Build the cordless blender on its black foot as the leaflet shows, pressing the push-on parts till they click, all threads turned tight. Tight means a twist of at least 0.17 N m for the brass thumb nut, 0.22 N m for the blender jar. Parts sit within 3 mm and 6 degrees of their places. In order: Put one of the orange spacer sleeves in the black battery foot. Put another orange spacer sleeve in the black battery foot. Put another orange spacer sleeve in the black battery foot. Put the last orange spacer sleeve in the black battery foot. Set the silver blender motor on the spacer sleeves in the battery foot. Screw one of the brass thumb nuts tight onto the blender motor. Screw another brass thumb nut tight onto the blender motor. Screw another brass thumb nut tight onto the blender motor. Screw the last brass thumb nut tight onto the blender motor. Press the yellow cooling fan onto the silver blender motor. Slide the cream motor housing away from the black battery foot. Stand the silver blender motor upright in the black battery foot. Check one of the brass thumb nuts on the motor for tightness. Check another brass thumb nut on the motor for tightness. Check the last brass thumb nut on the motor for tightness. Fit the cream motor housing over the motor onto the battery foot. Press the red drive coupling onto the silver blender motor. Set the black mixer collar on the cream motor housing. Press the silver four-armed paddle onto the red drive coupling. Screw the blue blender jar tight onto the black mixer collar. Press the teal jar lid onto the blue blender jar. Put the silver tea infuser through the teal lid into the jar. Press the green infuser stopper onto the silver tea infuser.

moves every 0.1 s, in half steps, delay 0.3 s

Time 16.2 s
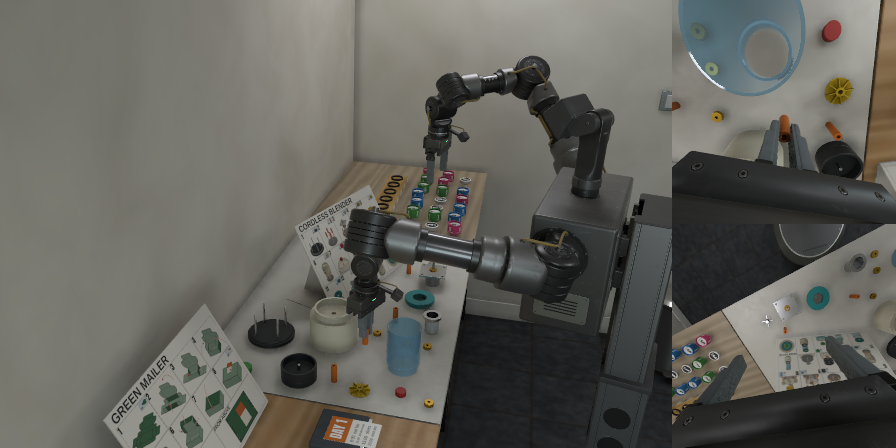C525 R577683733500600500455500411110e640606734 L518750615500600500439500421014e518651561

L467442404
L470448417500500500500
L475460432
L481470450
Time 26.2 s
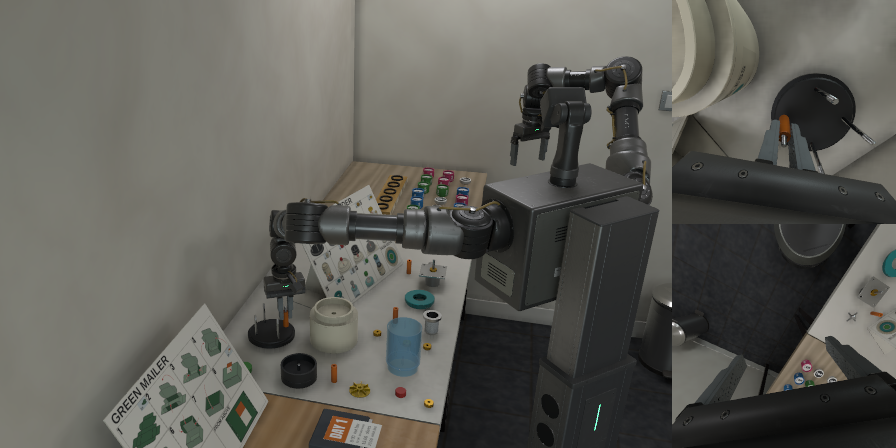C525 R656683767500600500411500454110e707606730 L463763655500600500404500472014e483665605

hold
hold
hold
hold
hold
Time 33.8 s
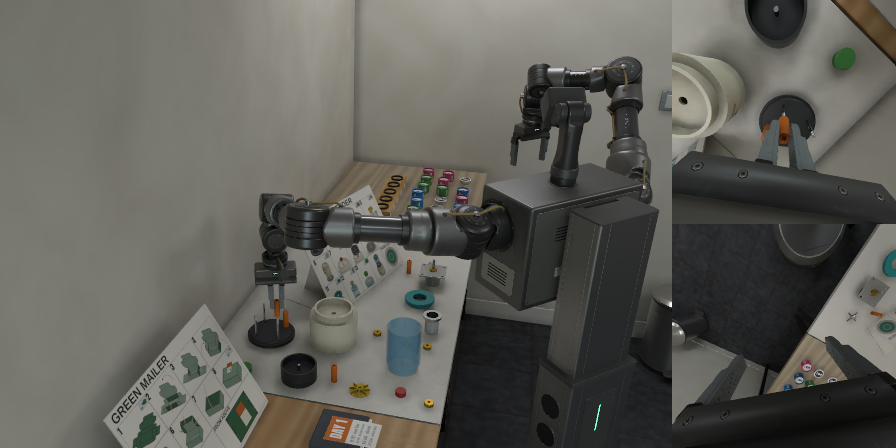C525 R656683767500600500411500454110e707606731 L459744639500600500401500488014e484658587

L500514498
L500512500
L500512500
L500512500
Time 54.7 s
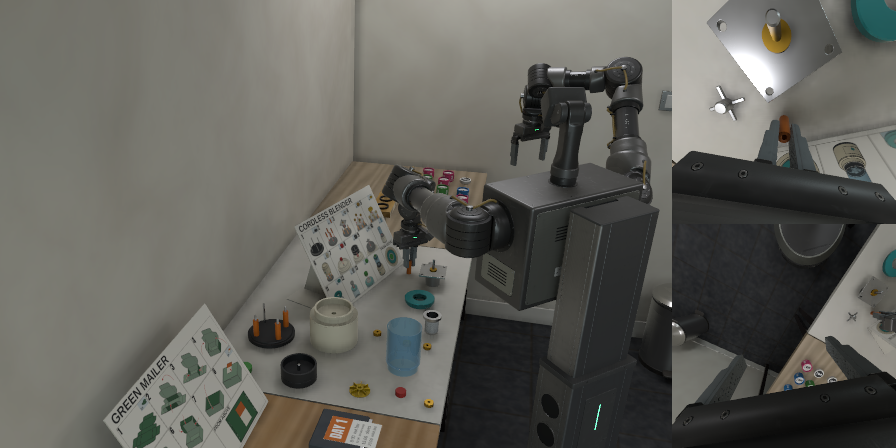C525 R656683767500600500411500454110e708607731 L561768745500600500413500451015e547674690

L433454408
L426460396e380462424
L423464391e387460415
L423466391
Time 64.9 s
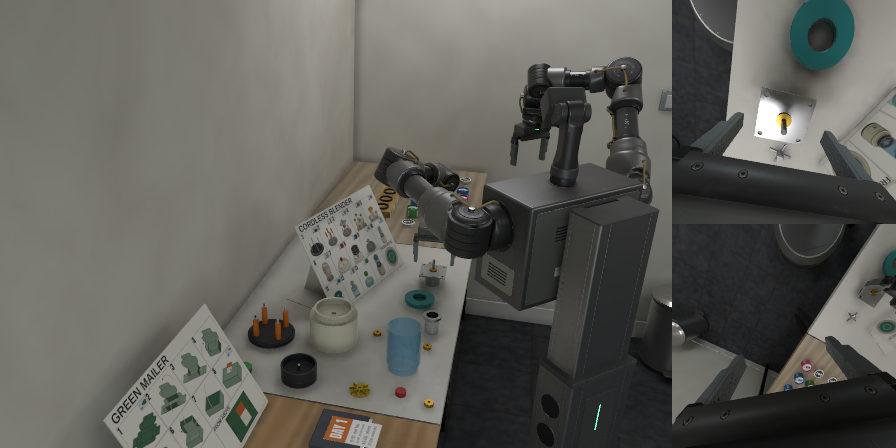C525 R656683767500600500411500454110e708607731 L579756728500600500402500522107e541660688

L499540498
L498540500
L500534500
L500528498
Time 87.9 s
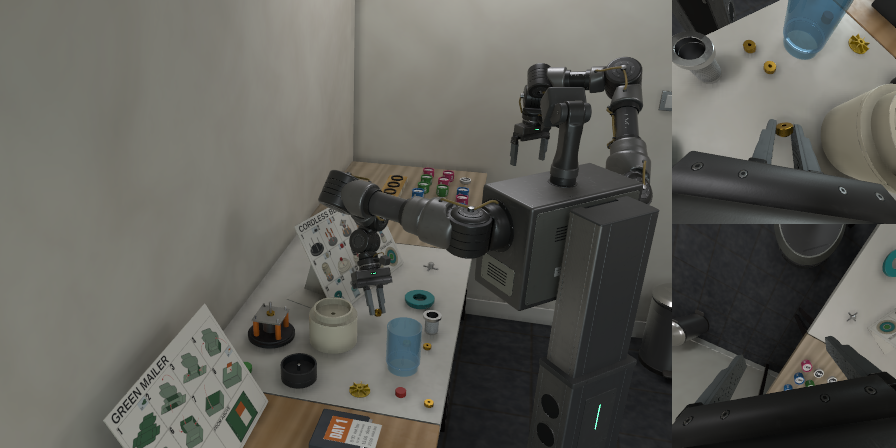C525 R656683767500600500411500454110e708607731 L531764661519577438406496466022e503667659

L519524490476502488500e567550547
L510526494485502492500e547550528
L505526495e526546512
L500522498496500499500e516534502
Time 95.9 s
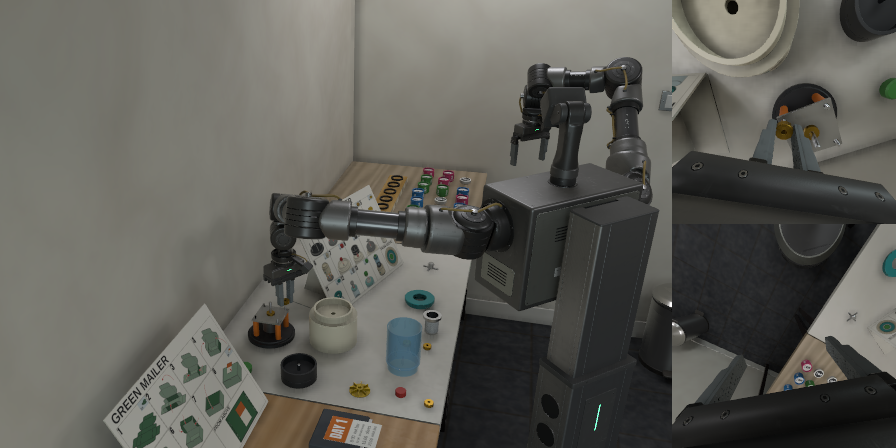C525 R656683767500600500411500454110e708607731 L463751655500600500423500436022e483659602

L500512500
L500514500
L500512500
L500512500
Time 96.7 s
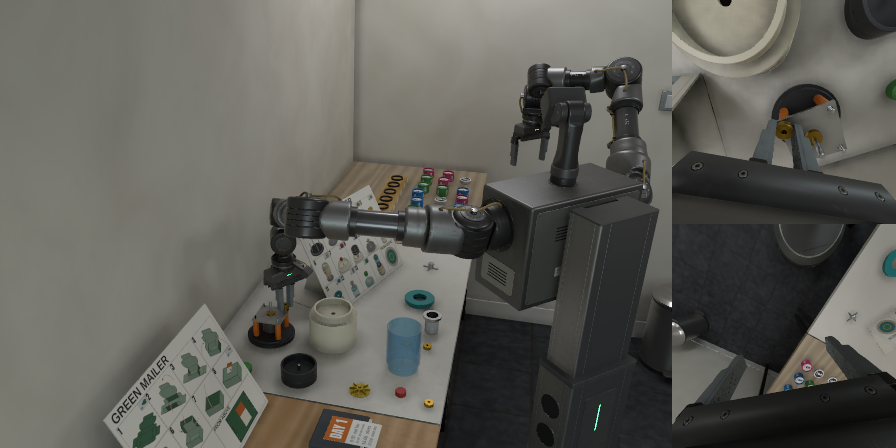C525 R656683767500600500411500454110e708607731 L463755655500600500423500436022e483660603

L500500500
hold
hold
hold
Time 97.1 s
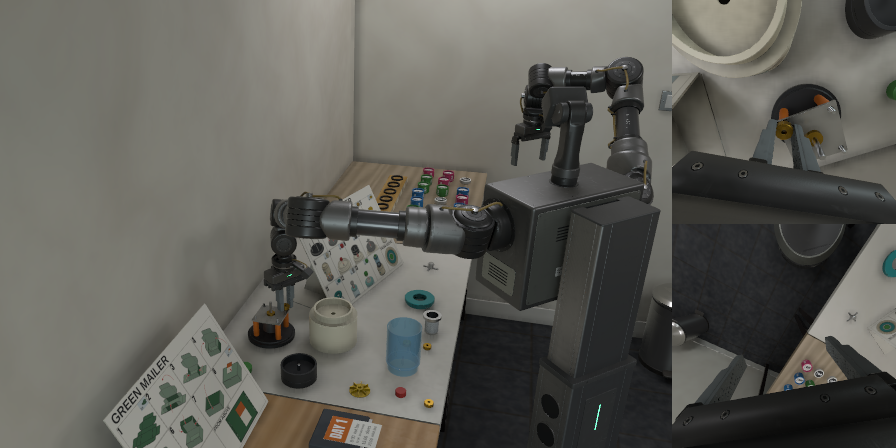C525 R657683767500600500411500454110e708607731 L463755655499600500423499436022e483661604

hold
hold
L500502500500550500500
L500502500500600500500
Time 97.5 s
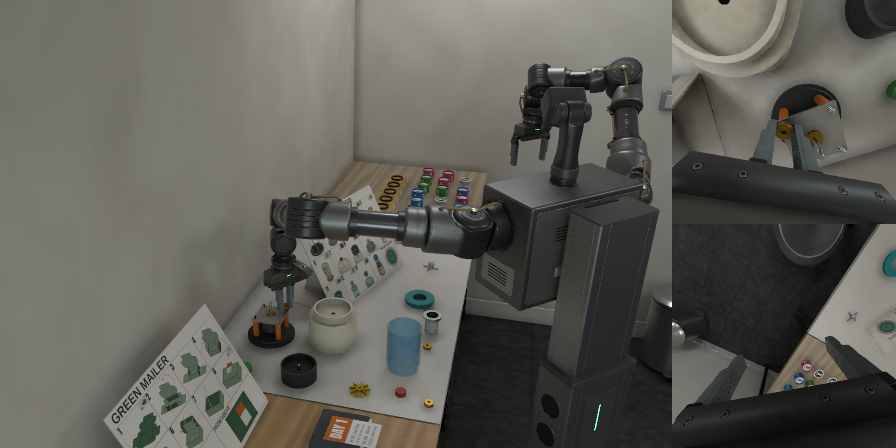C525 R656683767500600500411500454110e708607731 L463755655500600500423500436022e483661603

L500504500500632500500
L500504500500634500500
L500504500500636500500e499506496
L500504500500636500500
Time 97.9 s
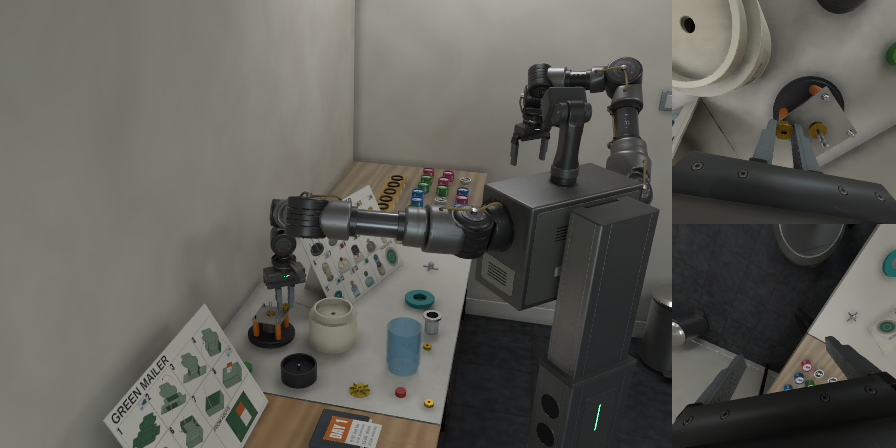C525 R656683767500600500411500454110e708607731 L463755655500600500404500471022e483660603

L500504500500634500500
L500504500500634500500e500500500
L500504500500634500500
L500504500500636500500
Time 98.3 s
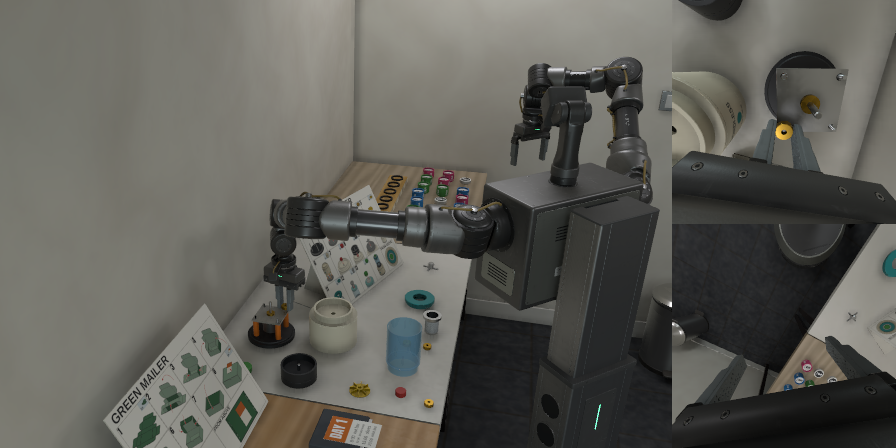C525 R656683767500600500411500454110e708606731 L463755655500600500417500556022e483660603

L500504500500636500500e500504500
L500504500500636500500
L500504500500636500500e500510502
L500504500500636500500
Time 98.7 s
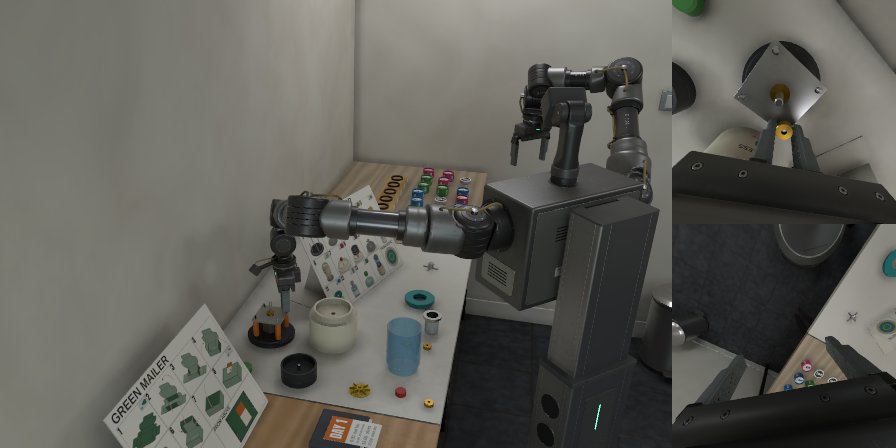C525 R656683767500600500411500454110e708607731 L463755655500600500491500600022e483660604

L500504500500636500500
L500504500500636500500e500500500
L500504500500636500500
L500504500500636500500
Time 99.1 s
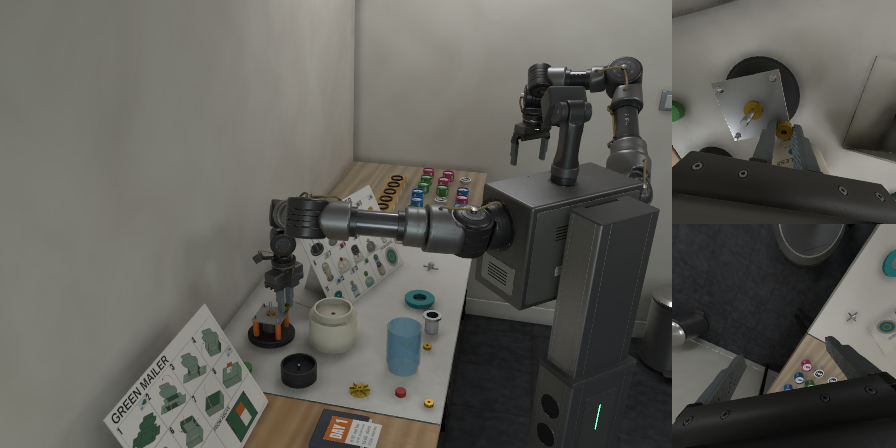C525 R656683767500600500411500454110e708606731 L463755655500600500572500570022e483661603

L500504500500634500500e500506502
L500504500500636500500
L500504500500634500500
L500504500500628500510
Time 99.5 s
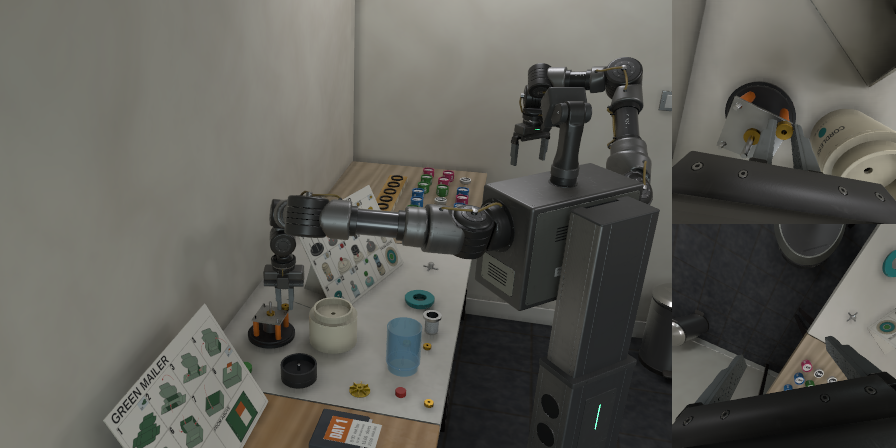C525 R656683767500600500411500454110e708607731 L463755655500600500599500488022e483660604

L500504500500586500500
L500502500500540500500
L500500500
L502498500500492500500
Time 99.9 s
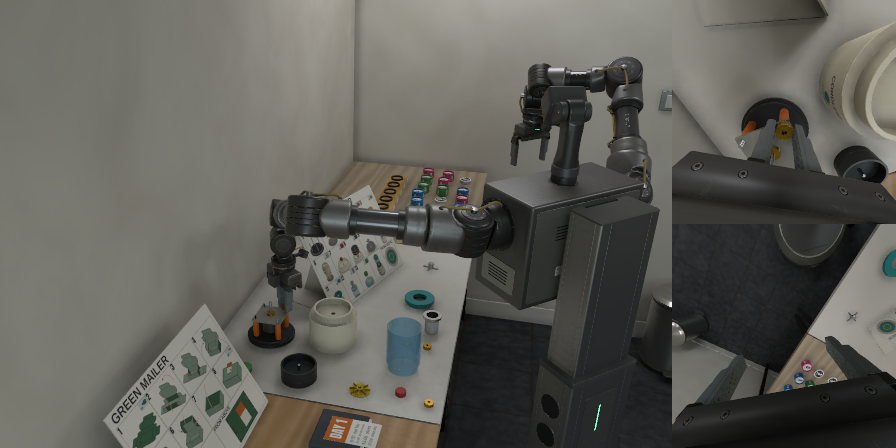C525 R656683767500600500411500454110e708606731 L463755655500600500556500417031e483660604

L502496500500450500500
L500494500500404500500
L498496500500374500500e499506494
L498498500500366500500
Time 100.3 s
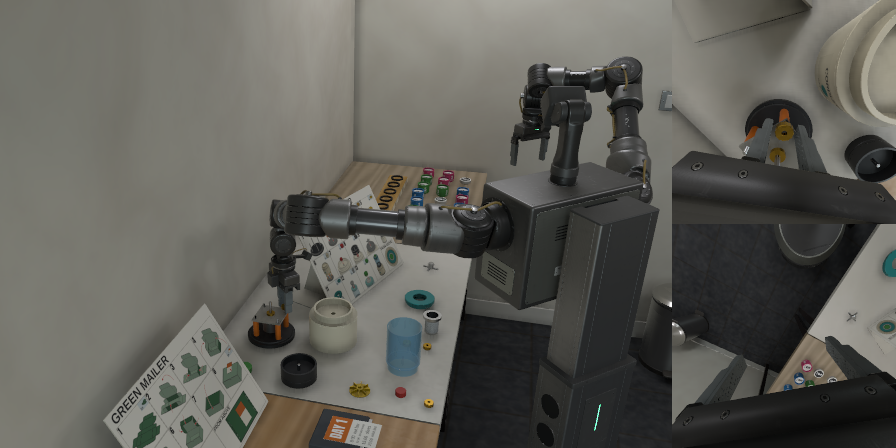C525 R656683767500600500411500454110e708606731 L463755655500600500552500415032e483660604

L500498500500364500500
L500498500500364502500
L502500500500364502500
L502500499500366500500e500506498
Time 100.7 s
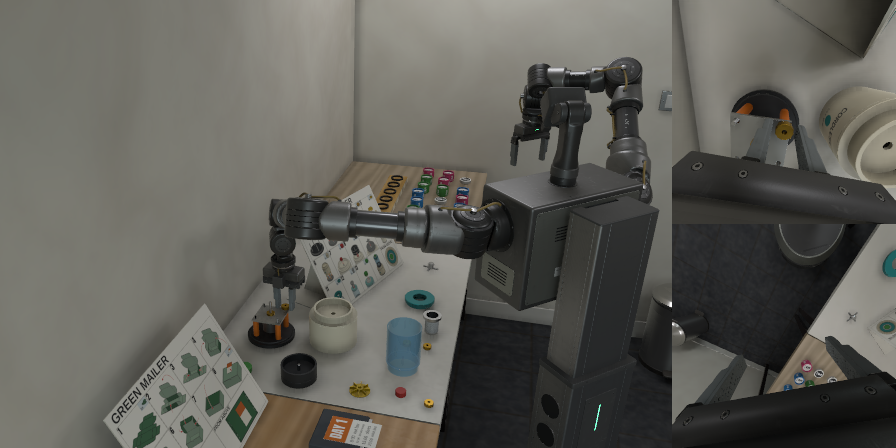C525 R656683767500600500411500454110e708607731 L463755655500600500597500478032e483661603

L500500500500364500500
L500500500500364500500
L500502500500364500500
L500500498500366500500
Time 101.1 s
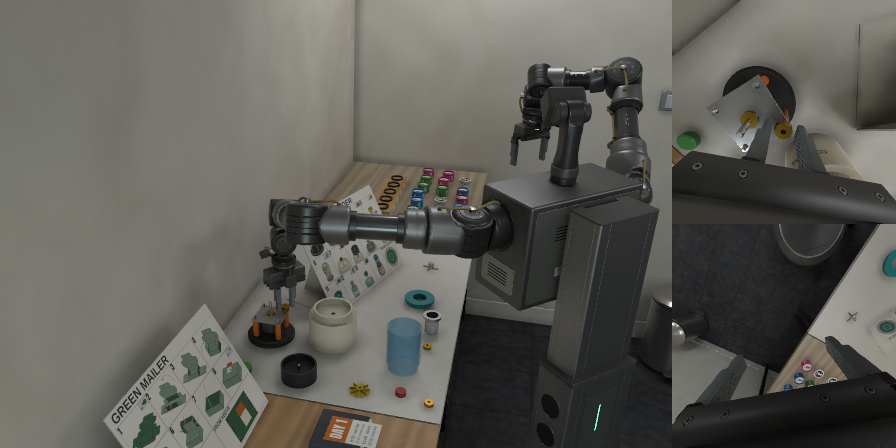C525 R656683767500600500411500454110e708607731 L463755655500600500579500562032e483663602

Re500502500 L500500498500366500500e500500500
L500500500500366500500
L500498502500364500500e498496500
L500498500500364500500e502500500
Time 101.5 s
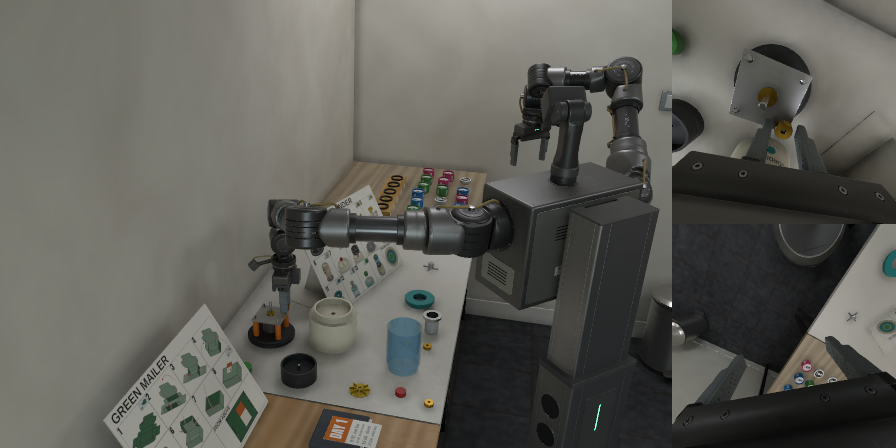C525 R656683767500600500411500454110e708606731 L463755655500600500501500600032e482666602

L500500498500364500500e500494500
L500500500500364500500
L500500500500366500500
Re500504500 L500502498500364500500e500500502
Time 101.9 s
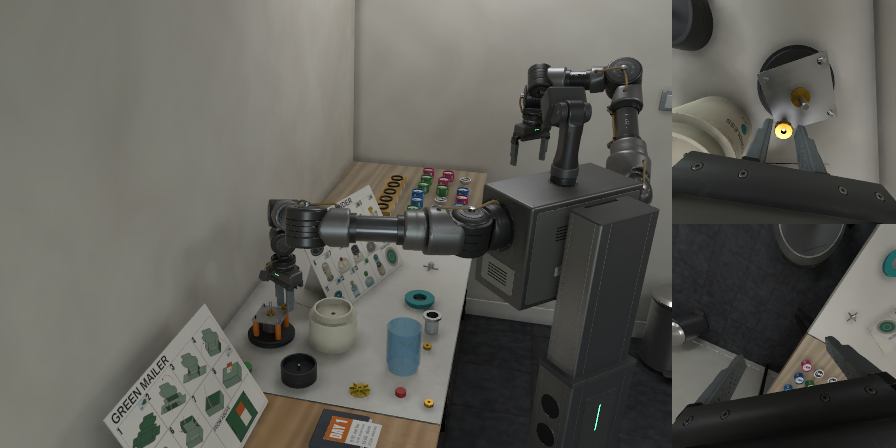C525 R656683767500600500411500454110e708607731 L463755655500600500423500563032e482665602

L502500500500364500500
L501498502500372500468
L500500500500414500500
L499500498500460500500
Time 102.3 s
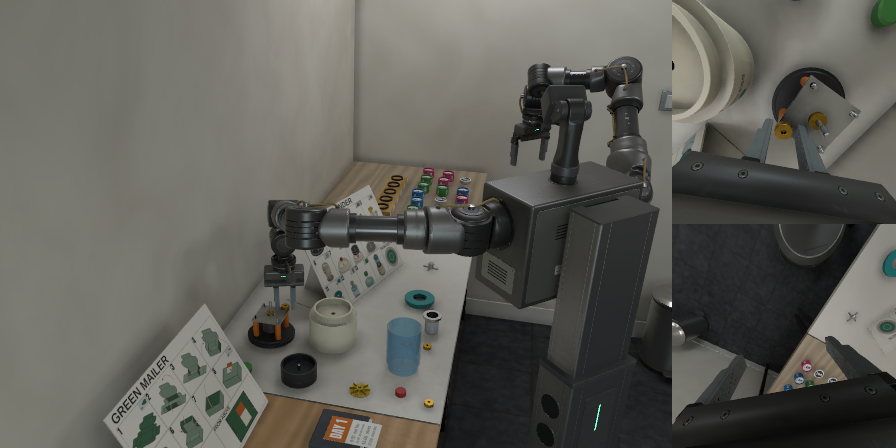C525 R656683767500600500411500454110e708606732 L463755655500600500402500480032e482666602

hold
hold
hold
hold
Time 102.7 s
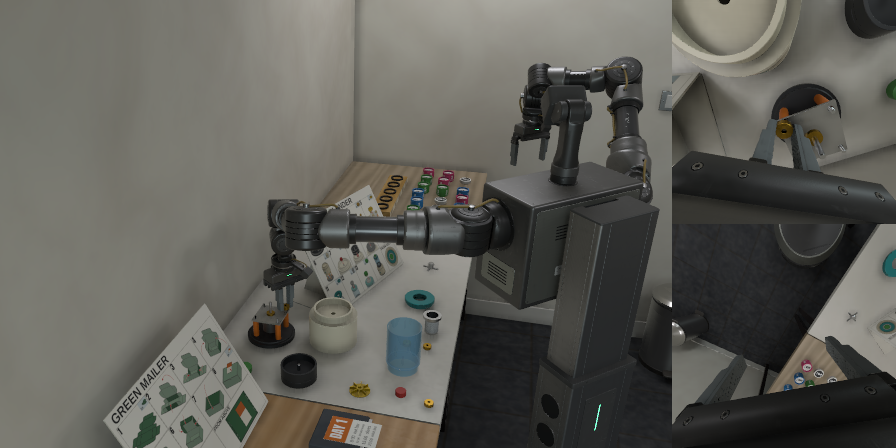C525 R656683767500600500411500454110e708606732 L463755655500600500423500436022e482666602

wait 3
L500502498500548498500e500492500
L500504498500598498500
L500504498500632500500
L500504498500636500500
L500504498500636500500e503486507
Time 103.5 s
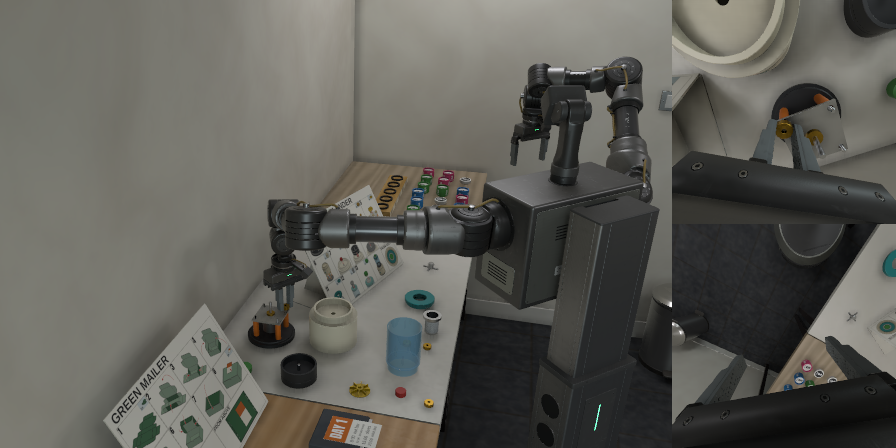C525 R656683767500600500411500454110e708607732 L463755655500600500419500442022e482666602

L500504498500636500500
L500504498500638500500
L499504498500636500500
L499504498500636500500e501488504
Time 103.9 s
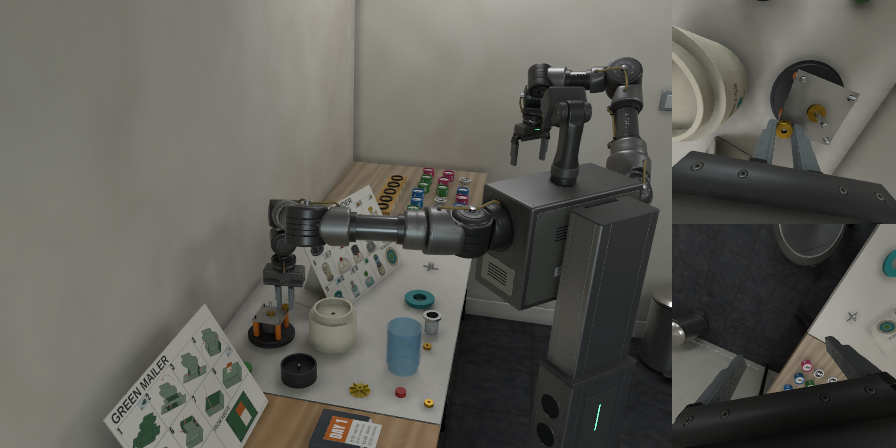C525 R656683767500600500411500454110e708607731 L463755655500600500403500525022e482664602

L498504500500636500500
L498504500500636500500
L498504500500638500500
L498504500500638500500
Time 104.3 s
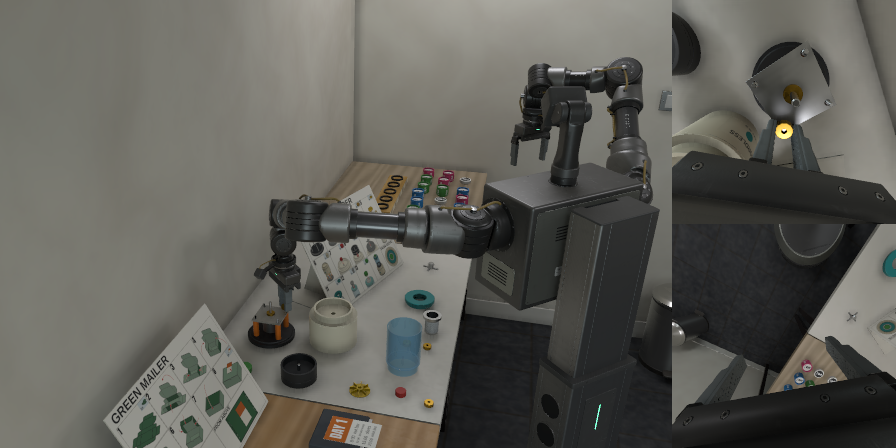C525 R656683767500600500411500454110e708607731 L463755655500600500469500595022e483661603

L498504500500636500500e500502500
L498504500500638500500
L498504500500638500500
L498504500500638500500e499504496
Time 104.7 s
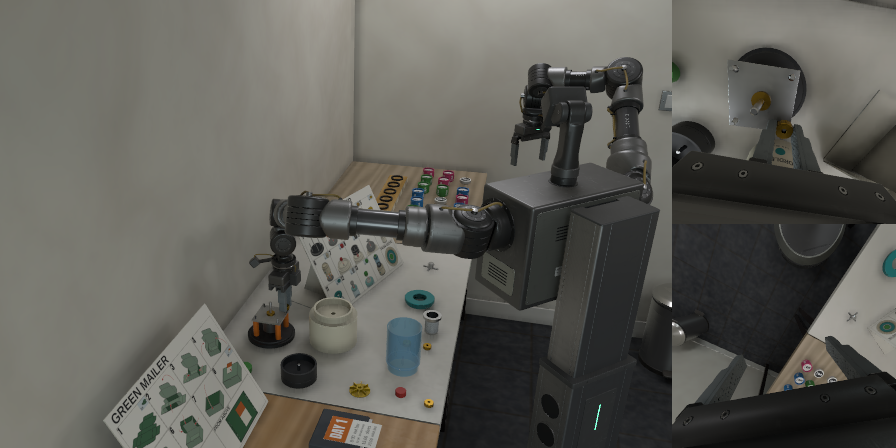C525 R656683767500600500411500454110e708607731 L463755655500600500544500590022e483660604

L500504500500636500500
L500504500500634500500
L500504500500636500500e499504496
L500504500500638500500
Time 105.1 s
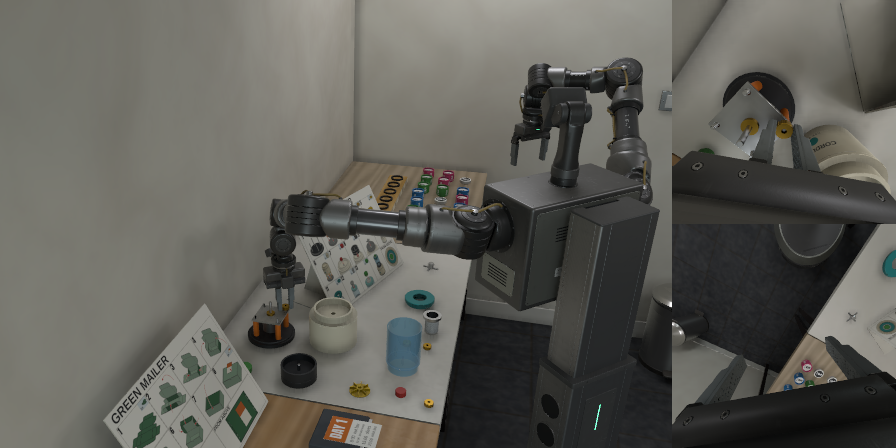C525 R656683767500600500411500454110e708607731 L463755655500600500598500521022e483660604

L500504500500628500510
L500504500500588500500
hold
hold
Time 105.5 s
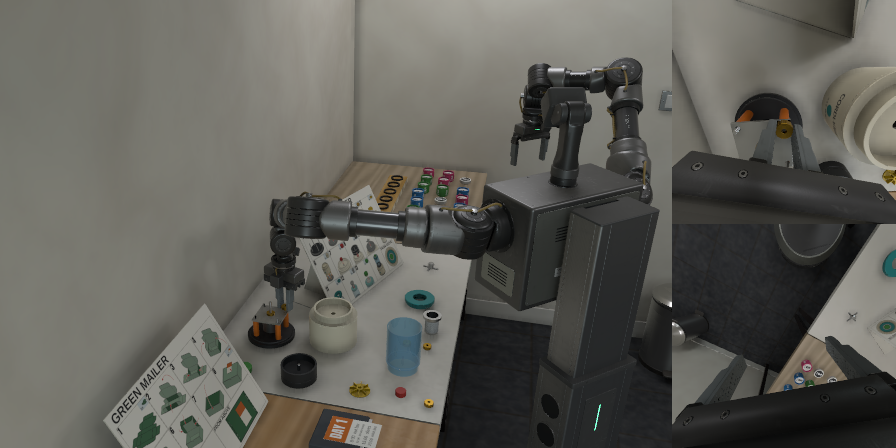C525 R656683767500600500411500454110e708607731 L463755655500600500578500437022e483660604

L500500500500492500500
L500498500500450500500
L500496500500404500500
L500498500502374500500
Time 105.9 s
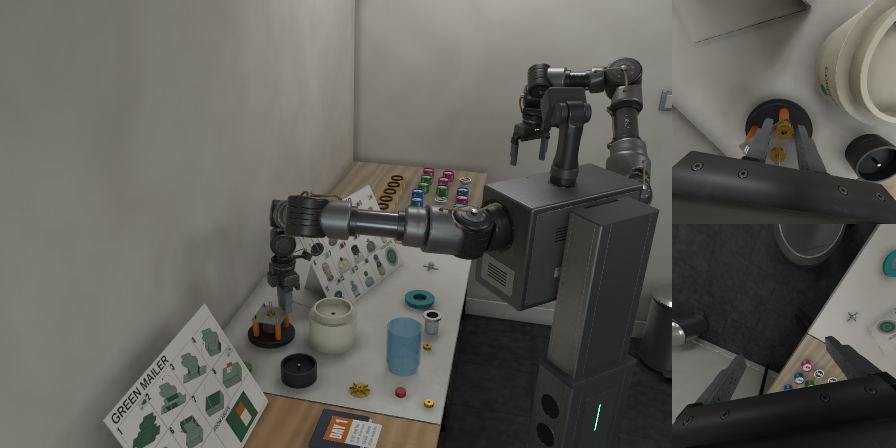C525 R656683767500600500411500454110e708607731 L463756655500600500549500413032e483660604

L500500500502368500500e499508494
L500500500500366500500
L501498502500364500500
L502500500500364500500
